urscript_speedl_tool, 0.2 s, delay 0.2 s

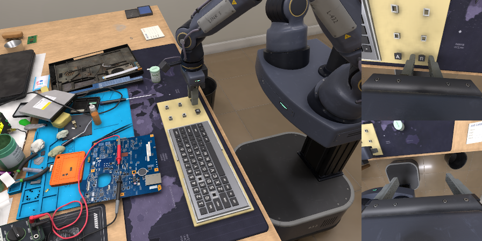R -6 291 968, 0 100 0, -26 0 97, 110. L 9 566 697, 0 100 0, -26 0 97, 30. Base. Camera 596, -4 69 72, 100 6 0

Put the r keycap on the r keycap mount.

speedl(in_tool([0.000, 0.000, 0.000, 0.00, 0.00, 0.00]), a=5) # right
rq_move(0) # right
speedl(in_tool([0.000, 0.000, 0.000, 0.00, 0.00, 0.00]), a=5) # left
rq_move(255) # left
set_base([0.000, 0.000, 0.00])
